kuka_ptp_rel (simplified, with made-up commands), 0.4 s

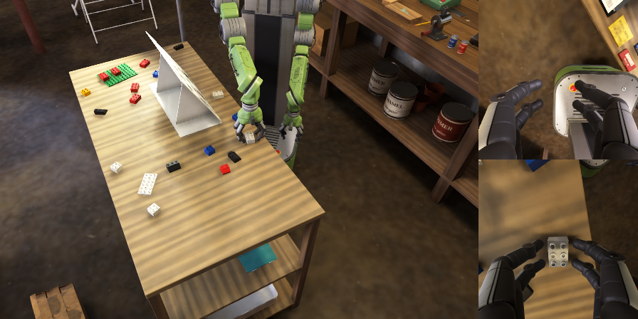R joints -27 60 -2 30 146 106 56, 628 77 820, 0 0 -100, -45 89 0, 44, tips 18 -30 147, 18 30 146, -18 30 147, -18 -30 147. L joints 3 -28 17 70 161 69 -112, 249 207 503, 0 0 -100, 0 -100 0, 49, tips 18 33 146, 18 -33 146, -18 -33 146, -18 33 146. Torso joints 678. Base. Camera 1704 337 1865, -66 -19 -73, -26 97 -2

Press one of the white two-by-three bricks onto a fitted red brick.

R: PTP_REL {A1 0.00, A2 0.35, A3 -0.22, A4 -0.38, A5 0.10, A6 -0.23, A7 -0.37}
R: GRIP(13.2)
R: SET_thumb({thumb_x 0.0, thumb_y 12.7, thumb_z 0.0})
R: SET_index({index_x 0.0, index_y -12.7, index_z -0.8})
R: SET_middle({middle_x 0.0, middle_y -14.2, middle_z 0.0})
R: SET_ring({ring_x 0.0, ring_y 14.2, ring_z 0.0})
L: GRIP(49.8)
